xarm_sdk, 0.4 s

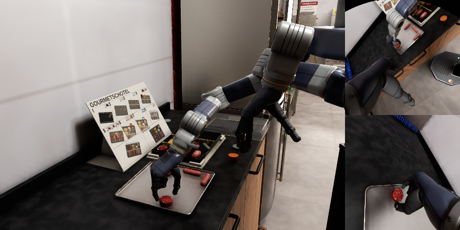R 553 23 36, 0 0 -100, 91 42 0, 29, tips 15 16 124, 15 78 125, 6 43 74, -10 40 66, -21 39 59. L 304 186 272, -30 22 -93, -76 53 37, 96, tips 15 12 123, 21 -106 124, 4 -106 125, -13 -107 122, -28 -104 102. Base. Camera 567 792 549, -5 -95 -31, -100 6 -3
right.set_servo_cartesian([552.5, 23.5, 36.3, -179.9, -0.1, 115.0])
right.set_gripper_position(260)
right.move_thumb(15.3, 16.2, 124.2)
right.move_index(15.2, 77.6, 125.4)
right.move_middle(6.4, 43.5, 73.9)
right.move_ring(-9.5, 39.8, 65.8)
right.move_little(-21.4, 39.3, 59.1)
left.set_servo_cartesian([303.5, 185.8, 272.1, 158.0, 0.4, -125.1])
left.set_gripper_position(850)
left.move_thumb(15.1, 12.0, 123.1)
left.move_index(21.1, -105.7, 124.2)
left.move_middle(4.0, -106.2, 125.3)
left.move_ring(-12.5, -106.9, 121.5)
left.move_little(-28.1, -104.4, 102.2)
base.move(0.0, 0.0, 0.0)

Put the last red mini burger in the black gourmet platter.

right.set_servo_cartesian([548.7, 23.9, 19.6, -180.0, 0.0, 115.0])
right.set_gripper_position(259)
right.move_thumb(15.4, 16.9, 124.2)
right.move_index(15.3, 77.0, 125.4)
right.move_middle(6.4, 43.6, 73.4)
right.move_ring(-9.6, 39.7, 65.8)
right.move_little(-21.3, 39.3, 59.2)
left.set_servo_cartesian([303.7, 185.6, 272.0, 158.0, 0.4, -125.1])
base.move(0.1, -0.1, 0.0)
